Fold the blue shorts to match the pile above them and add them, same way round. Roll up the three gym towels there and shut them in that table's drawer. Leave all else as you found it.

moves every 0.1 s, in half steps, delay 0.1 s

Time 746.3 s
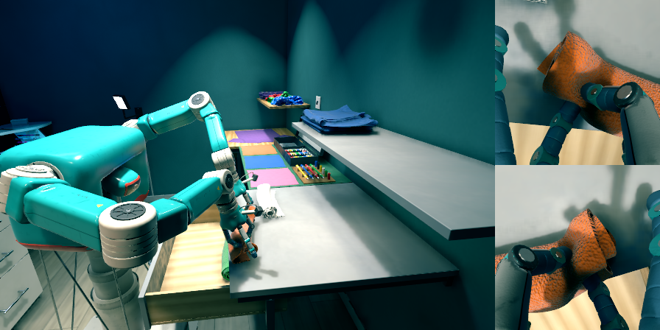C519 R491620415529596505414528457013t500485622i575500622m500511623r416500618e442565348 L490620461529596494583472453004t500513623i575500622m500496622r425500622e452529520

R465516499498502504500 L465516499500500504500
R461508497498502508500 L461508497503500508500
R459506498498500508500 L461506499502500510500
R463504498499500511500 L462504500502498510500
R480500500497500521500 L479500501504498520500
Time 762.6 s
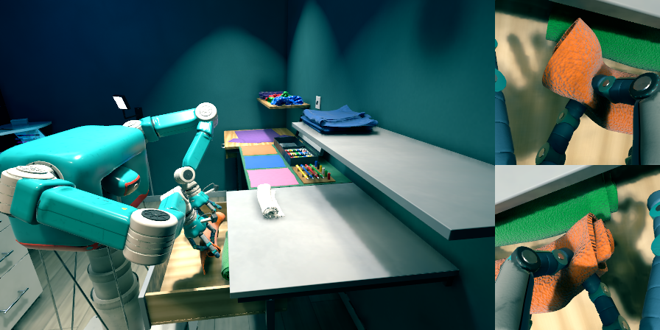C519 R461639439542590511423542452010t500487622i575500622m500510620r424500622e445576362 L456640484542590490578459453007t500524622i585500617m500504621r415500617e453541537

hold
hold
hold
hold
hold
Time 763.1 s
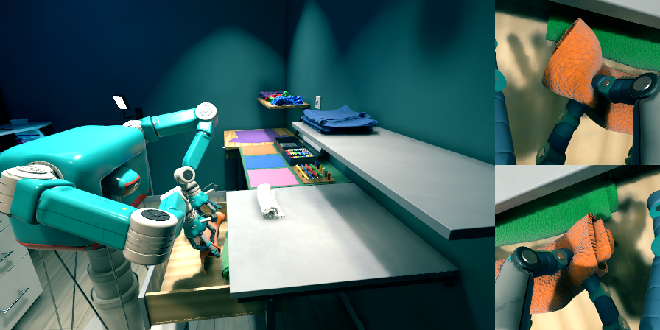C519 R461639439542590511423542452010t500487622i575500622m500510620r424500622e445576362 L456640484542590490578459453007t500524622i585500617m500504621r415500617e453541537

hold
hold
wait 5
R494512495 L494512495
R486528491 L486528491499498502500
R485536491 L484534488501496503500e509540476
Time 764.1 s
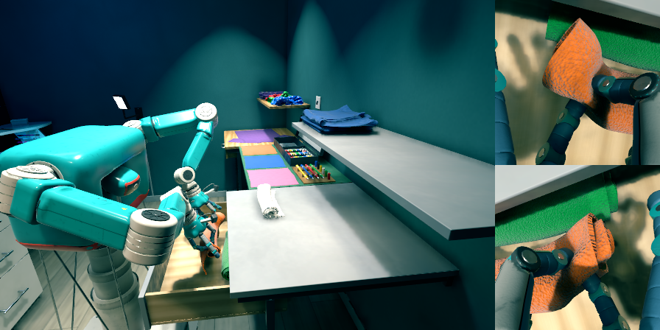C519 R460640438542590511423542452010t500487622i575500622m500510620r424500622e445576362 L455642483542590490578459453007t500524622i585500617m500504621r415500617e454543536

R483534494499498502500 L483534490e509536476
R478532494498500504500 L477534493501498503500e506540483
R472530498 L475530497e504538486
R471530500498498504500 L472530498500498504500
R472530498498498504500 L470528499
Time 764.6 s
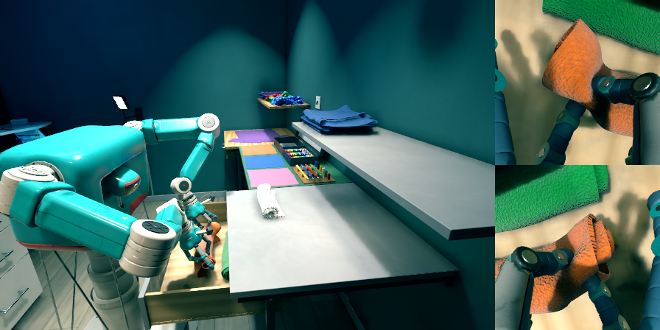C519 R455650437540591510422540451010t500487622i575500622m500510620r424500622e443583362 L450652481540591491580461455007t500524622i585500617m500504621r415500617e456553531

R472526498497498505500 L471524500500498504500
R470522499497498505500 L470522499501498507500
R472520498499500506500 L472520498501500507500
R472520498499500506500 L472518498501500507500e500518487
R474518499497498507500 L472518498503500508500
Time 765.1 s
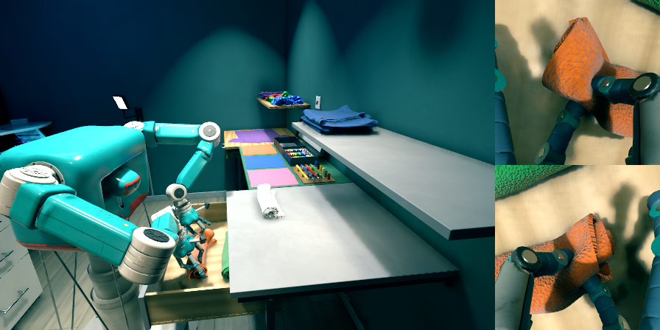C519 R448658436535593509420535451010t500487622i575500622m500511621r424500622e441588363 L442659481535593492582466455007t500524621i585500617m500504621r415500617e456562529

R478516499497498507500 L478516499501500507500
R498508499499498502500m500468472 L497510501499500502500
R519502502502500496500 L518504504500498496500
R530498501501500494500 L530500503501498494500
R530498501501498494500 L532500502500500496500
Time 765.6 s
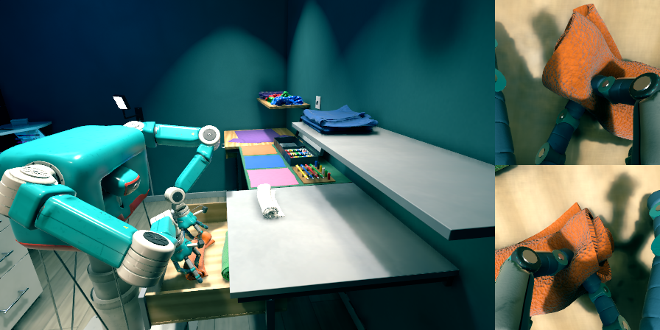C519 R446662436533594509420532450010t500487622i575500622m500511621r424500622e440590364 L440663481533594493583468455007t500524621i585500617m500503621r415500617e455565528

R530498501501500494500 L532500502498500495500e501490503
R530498501501500494500 L533500504e500490504
R530498503 L533498504500498496500e500492509
R528498502502498496500 L533498504500498496500e499494506
R526498501 L530500503500500496500
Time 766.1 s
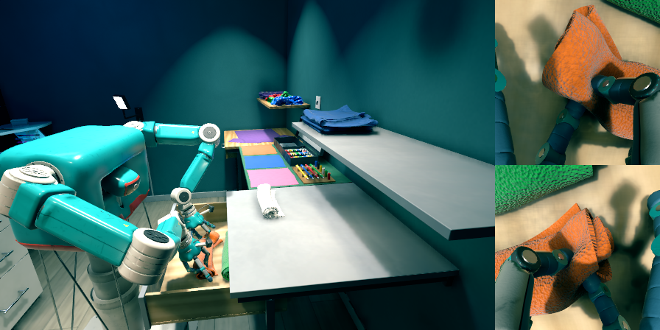C519 R454662436537592509421537450010t500487622i575500622m500511621r424500622e441589364 L448663481537593492582464455007t500524621i585500617m500503621r415500617e456563530

R524498500500500496500 L528498502
R523498502 L527498504499500497500
R522498501 L525498503
R513498500m500468473 L514500502
R504498500501498498500 L506498501
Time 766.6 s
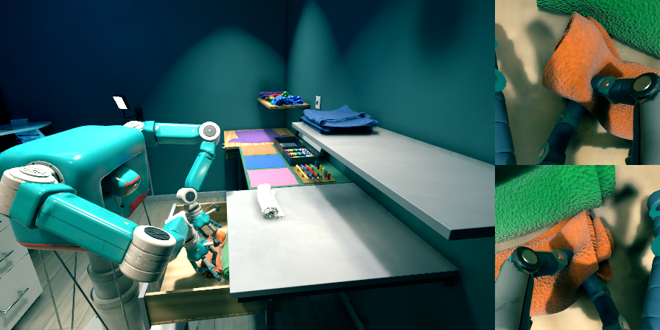C519 R461661437539591510422539451010t500487622i575500622m500510620r424500622e442587364 L455663482539592491580461455007t500524621i585500617m500503621r415500617e455561531

hold
hold
hold
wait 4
R500496500500502500500t500521485i502500499m500474479r498500499 Lt500479489i501500500m500525475r499500499
Rt500499497i510500495m500498496r490500495 L501496503t500497498i505500496m500500494r496500497
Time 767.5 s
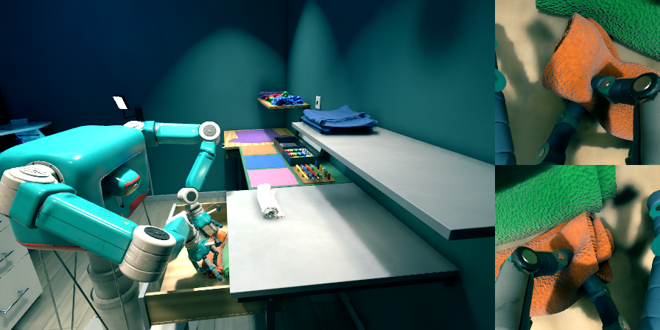C519 R462661437540591510422539451010t500487622i575500622m500510620r424500622e442587364 L456663481539592491580461455007t500524621i585500617m500503621r415500617e455561531

R498496499t500474501i515500491m500527503r482500489 L503494504t500517502i507500494m500469503r490500492
R499494497t500471501i518500488m500536503 L501492503t500523502m500452502
R499492497t500469500i512500491m500537501r490500493 L500490500t500524501m500451500
R498492499t500485500i507500494m500522500r495500495 L500488500t500517500m500471499r494500495
R498492499t500495500m500513499 L500488500t500508499m500489499r494500495
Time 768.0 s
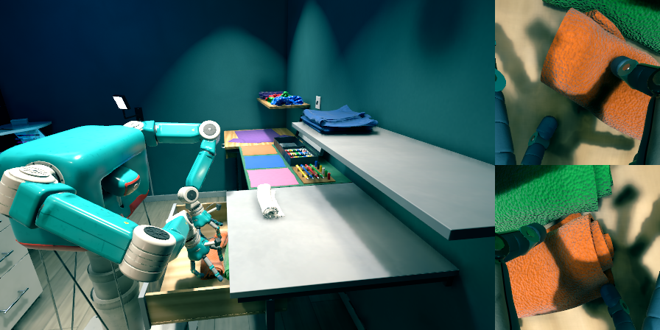C519 R462660436540591510422539451078t500454623i594500610m500545623r406500611e442587363 L456661482539592491581461455077t500547623i588500615m500457623r408500612e455560532

R498490499t500501500m500501500r497500497 L500490500t500499500m500499500r497500497e502488492
R498490499m500497500r497500497 L500490500t500495500r498500498e501490494
R498492499t500501500 L498488499
R497494501 L497490501r497500497
R496494500 L497494501
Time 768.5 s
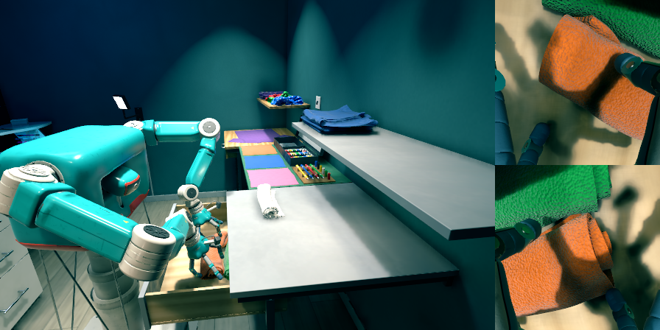C519 R462659436540591510422539451082t500453623i596500608m500548623r407500611e442586363 L456659482539592491581461455082t500548623i589500615m500453623r406500610e455557532

R496494498m500499500 L497494501
hold
R496496498 L497494501
R496496500
hold
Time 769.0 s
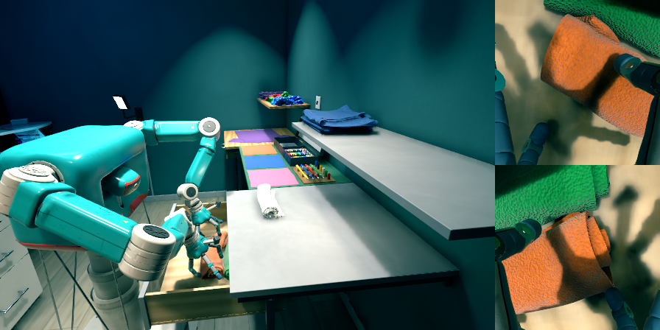C519 R461658436540591510422539451081t500453623i596500608m500547623r407500611e442585363 L456658482539592491581461455081t500547623i589500615m500453623r406500610e455557532

R497496501
hold
hold
R495474497t500504500m500495500 L496472503500496500500t500496500i508500494m500505500r498500498
R488450492500504500500t500512500m500488500 L493448506500490500500t500488500m500512500
R486440491499506502500t500512500m500488500 L490438507502488501500t500488500m500512500e497450505
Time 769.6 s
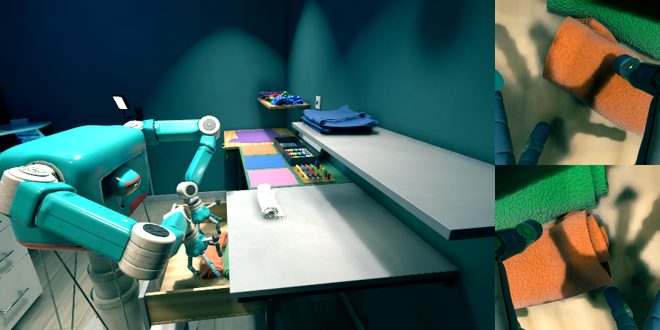C519 R460655436540591510422539451076t500455623i596500608m500545623r407500611e442584362 L456654483539592492582461457077t500545623i591500613m500455623r406500611e455555533

R486440493499504502500t500512500m500488500 L490440507502490501500t500488500m500512500e496450500
R487440494499504502500t500507498i499500501m500489498r497500498e503482495 L492440507500490500500t500496499i502500498m500506499r498500498e493450506
R488446492499504502500t500503500i500500501m500498500r497500497e505474494 L492444507500490500500t500487496i499500500m500520494r500500499
R491466496t500507498m500492498 L496466505t500498500i502500498m500503500r497500498
R496486498500502500500t500516495i497500503m500479492r501500501 Lt500489497i501500499m500516495r498500498
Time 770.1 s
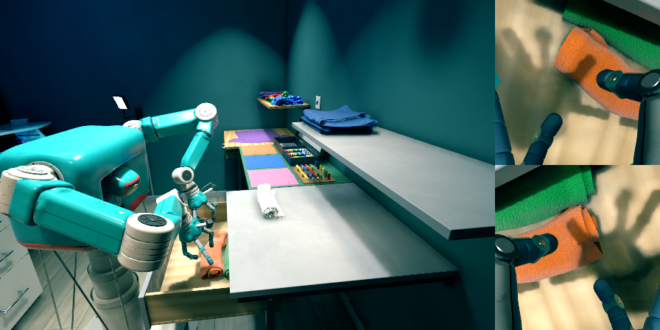C519 R457640434539592508419538455048t500469622i596500608m500531622r405500610e444577359 L453639485540592496585462465040t500528621i592500612m500475620r408500612e454542535

Rt500503499i499500500m500495499r499500499 L498498499500498500500t500504502m500493503r498500498
R500498500t500493503i501500499m500507503r499500499 Li502500498r497500497
Li504500496
R499492502 L499492502m500496501r497500497
R504468506500504500500r498500498 L505468509500496500500
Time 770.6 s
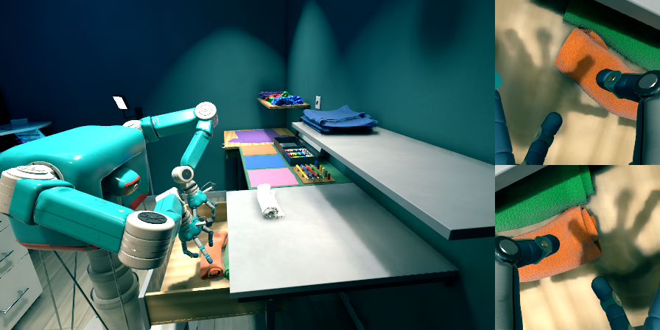C519 R457639433538592508419538455045t500470623i596500608m500529623r406500611e444575359 L453639485540592497586462466047t500530623i592500612m500470623r408500612e454541535

R510440511500510500500 L510440516500492500500
R514426513500512500500 L513428519501490503500e473432525
R516428512500512500500r498500498 L518430519501490503500e469432528
R535444514500512500500 L544444519500496500500e470448532
R556458517500514500500 L572458520500502500500e472462536
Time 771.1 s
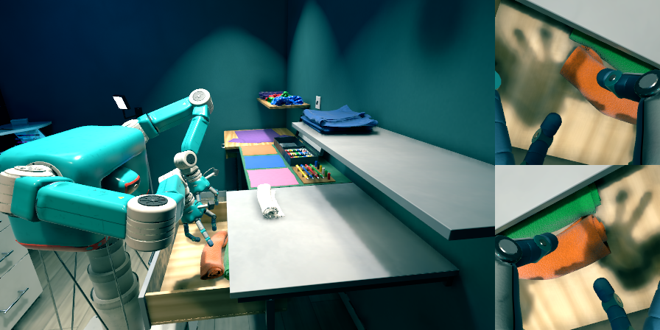C519 R460624436539592504415538463048t500469624i597500608m500530623r408500612e447567362 L458624489539592500589463472048t500531623i592500612m500470623r409500613e448527541

R566464520500516500500r498500498 L586462523500506500500e474470532
R567464518500516500500 L587464521500506500500e479478526
R565464517500514500500r498500498 L586464520501506498500e484482515
R564466519498514499500r498500498 L585466522501506498500e490490513
R568478521498512499500 L589476522499510497500e498504510
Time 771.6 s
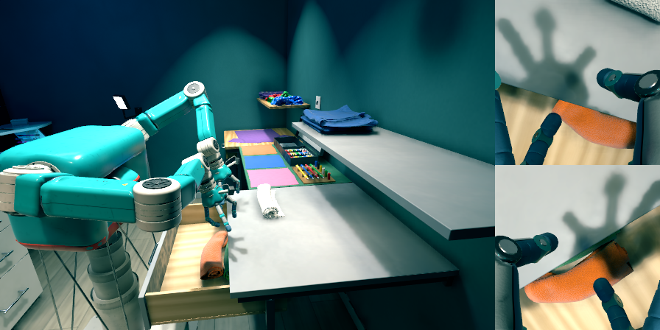C519 R479614441538592499410537476048t500469624i597500608m500530623r409500613e449561369 L481614495538592498587463467048t500531623i592500612m500470623r409500613e442519548

R571488522501510498500 L594488522498512499500e507516503
R571494522501510498500r496500497 L594494520500512500500
R573492523501508498500 L595494518501512498500
R571494522500508500500 L592494521501514498500
R566494520501508498500r497500497 L586494520501512498500
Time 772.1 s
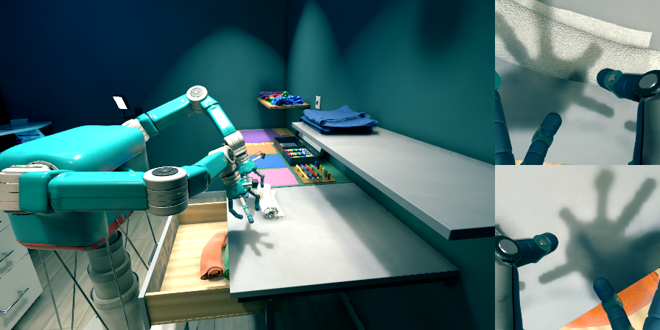C519 R499612447538592495408537484048t500469624i597500608m500530623r408500612e450559382 L507612500538592494583463459048t500531623i592500612m500470623r409500613e444524549

R541494512501506498500r497500497 L551494513501508498500
R512496503r497500497 L516496503
hold
hold
B500500501
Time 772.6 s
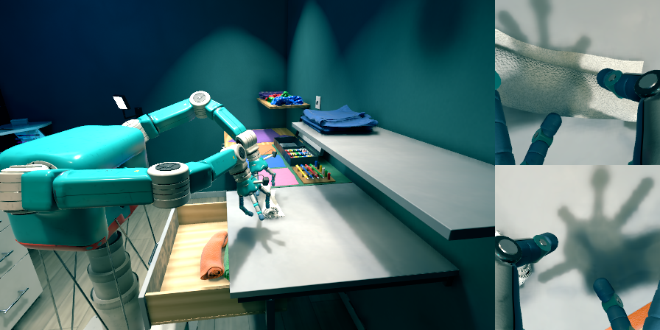C519 R506611449538592494408537488048t500469624i597500608m500530623r407500612e450559390 L517611502538592492581463455048t500531623i592500612m500470623r409500613e446530548

B500500511
B500500528
R496496503 L496496503 B500501544
L496496505 B500502552
R499498502 B500504553
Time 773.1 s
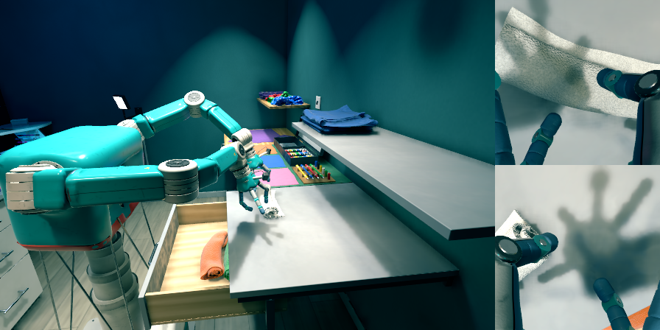C519 R505611462539592498410538479048t500469624i597500608m500530623r407500611e454559395 L511611516539592496585463462048t500531623i592500612m500470623r409500613e439530554

B500506545
B500508528
hold
R500496496 L500496496
hold
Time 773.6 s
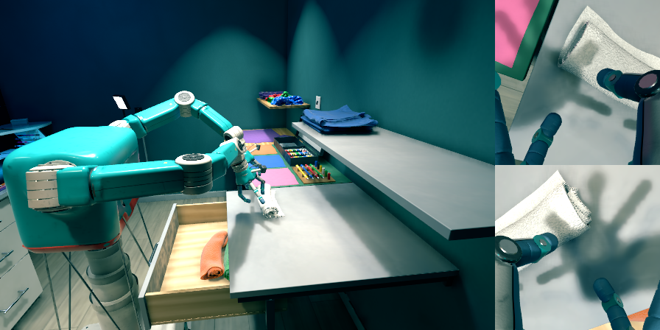C519 R504611477539592502413537469048t500469624i597500608m500530623r407500611e461559407 L503611531539592500589463472048t500531623i592500612m500470623r409500613e425529562

R498498499
hold
hold
R514520504501496498500 L511520501501502498500 B500500500
R532542508499492497500 L524542500499506497500
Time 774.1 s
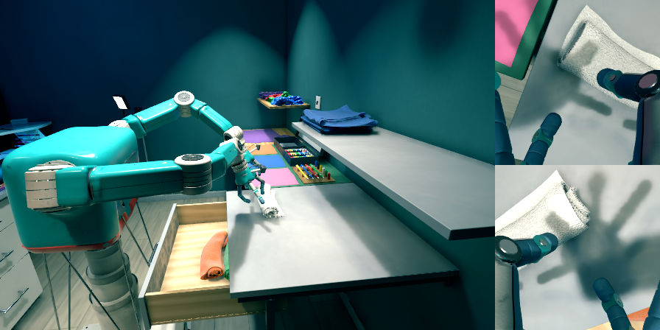C519 R504612477539592502413538469048t500469624i597500608m500530623r407500611e461559407 L503612531539592500588463472048t500531623i592500612m500470623r409500613e425530561

R539552512499490497500 L530552503499506497500
R537548511499492497500 L527548499499506497500
R524540505500496500500 L519538498500504500500
R513530501501498503500 L511530501501500503500
R508526502 L508526502501500503500
